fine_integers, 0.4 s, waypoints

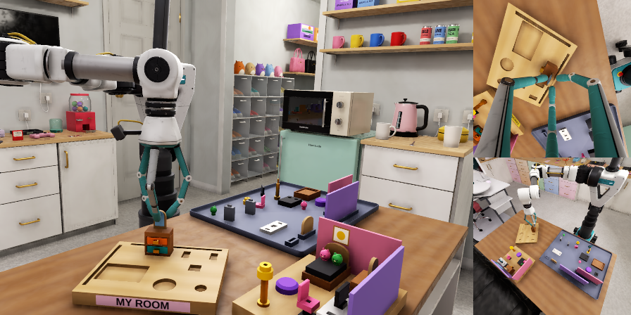R 542 -404 108, 0 -2 -100, -58 82 -1, 21, tips 0 -17 200, 14 8 199, -15 8 199. Base. Camera 1124 -841 374, -64 74 -20, 75 66 3
54179,-40441,10787,9477,-29919,248,2132,0,-1746,19950,1446,842,19909,-1482,833,19929,0,0,0

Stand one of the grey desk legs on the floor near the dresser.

54172,-40305,12643,9346,-29960,233,2214,0,-1803,19888,1449,867,19906,-1487,858,19925,-1,-21,1
